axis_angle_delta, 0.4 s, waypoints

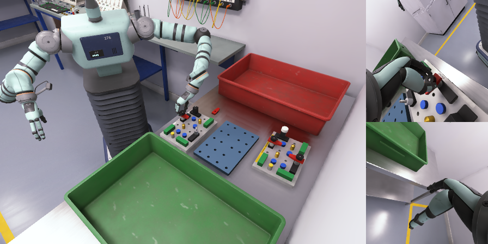R 509 -291 192, 0 0 -100, 100 0 0, 81, tips 13 -10 103, 18 89 104, 3 90 105. L 473 300 75, 0 0 -100, -35 94 0, 19, tips 14 -24 104, 20 -55 105, 5 -56 105. Base. Camera 1290 36 783, -71 23 -67, 33 94 -3

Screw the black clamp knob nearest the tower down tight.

right position: 0.0 0.0 0.0; rotation: 0.97 -0.23 0.01 0.1; thumb: 0.0 0.0 0.0
left position: -0.1 0.0 0.0; rotation: 0.00 -0.01 1.00 35.3; gripper: 2.3; thumb: 0.1 0.3 0.0; index: 0.0 -0.3 0.0; middle: 0.0 -0.2 0.0
base: 0.0 0.0 0.0
